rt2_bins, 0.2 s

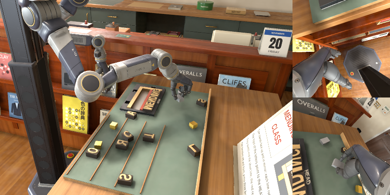R 594 -82 74, 3 1 -100, 85 53 3, 11, tips 15 28 124, 16 64 125, 7 44 70, -10 40 62, -21 39 56. L 164 126 -9, -52 -22 -82, -84 -3 54, 96, tips 15 12 123, 21 -106 124, 4 -106 125, -13 -107 122, -28 -104 102. Base. Camera 492 -1079 645, -4 86 -51, 100 7 3

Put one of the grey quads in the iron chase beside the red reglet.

0 90 119 131 128 129 169 255 128 128 128 128 128 128 128 128 127 128 128 126 128 128 127 128 128 128 128 128 128 0 128 128 128 128 128 128 128 128 128 128 128 128 128 128 128 128 128 128
